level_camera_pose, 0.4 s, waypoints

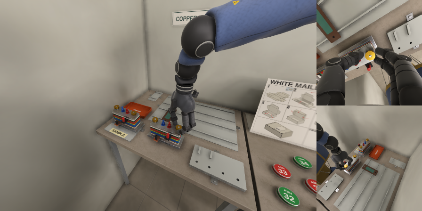R 93 361 367, 0 100 1, 51 1 -86, 29, tips 0 -27 177, 15 25 178, -15 24 178. Base. Head 7 34. Camera 471, 0 56 83, 100 0 0
R523590342500600501551501414029t500500500i500500500m500500500 B500500500 E500500

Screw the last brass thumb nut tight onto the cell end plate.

R523590342500600500550501414018t500505500i500495500m500495500
